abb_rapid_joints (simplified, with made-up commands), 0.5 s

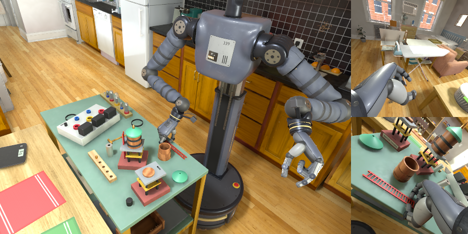R joints 14 35 -76 116 -15 -84 91, 330 -108 740, -1 0 -100, 98 -20 -1, 6, tips 18 31 106, 18 62 108, 6 43 67, -10 40 59, -21 40 53. L joints -12 59 14 128 17 -78 119, 498 461 1056, 72 -15 -68, -21 -98 0, 15, tips 15 -26 124, 15 -68 125, 6 -44 74, -10 -40 66, -22 -40 60. Torso joints 753. Base. Camera 1061 444 1547, -67 -47 -57, -60 80 6
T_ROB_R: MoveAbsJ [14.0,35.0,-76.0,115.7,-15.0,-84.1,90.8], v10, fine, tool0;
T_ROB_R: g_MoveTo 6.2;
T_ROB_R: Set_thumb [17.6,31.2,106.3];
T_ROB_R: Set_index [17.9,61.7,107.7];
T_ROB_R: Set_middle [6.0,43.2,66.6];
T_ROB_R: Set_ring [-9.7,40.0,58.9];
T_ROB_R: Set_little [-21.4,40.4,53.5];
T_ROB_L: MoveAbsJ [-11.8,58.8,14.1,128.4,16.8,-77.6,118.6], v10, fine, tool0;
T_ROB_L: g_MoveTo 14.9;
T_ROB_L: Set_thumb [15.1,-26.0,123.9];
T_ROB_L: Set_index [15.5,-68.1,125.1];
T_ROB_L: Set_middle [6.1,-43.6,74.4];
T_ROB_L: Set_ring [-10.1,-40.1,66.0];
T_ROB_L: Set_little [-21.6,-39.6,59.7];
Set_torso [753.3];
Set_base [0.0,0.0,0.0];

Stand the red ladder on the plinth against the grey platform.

T_ROB_R: MoveAbsJ [19.6,30.2,-76.7,122.3,-11.6,-104.3,81.5], v150, fine, tool0;
T_ROB_R: g_MoveTo 0.0;
T_ROB_R: Set_thumb [17.6,37.1,103.3];
T_ROB_R: Set_index [18.9,54.7,104.6];
T_ROB_R: Set_middle [6.0,44.3,62.9];
T_ROB_R: Set_ring [-9.8,40.8,57.2];
T_ROB_R: Set_little [-21.4,41.4,51.5];
T_ROB_L: MoveAbsJ [-11.8,58.8,14.1,128.4,16.8,-77.5,118.6], v10, fine, tool0;
T_ROB_L: g_MoveTo 14.8;
T_ROB_L: Set_thumb [15.2,-25.8,123.9];
T_ROB_L: Set_index [15.3,-68.1,125.1];
T_ROB_L: Set_middle [6.1,-43.4,75.1];
T_ROB_L: Set_ring [-9.5,-40.1,65.8];
T_ROB_L: Set_little [-21.4,-39.5,59.7];
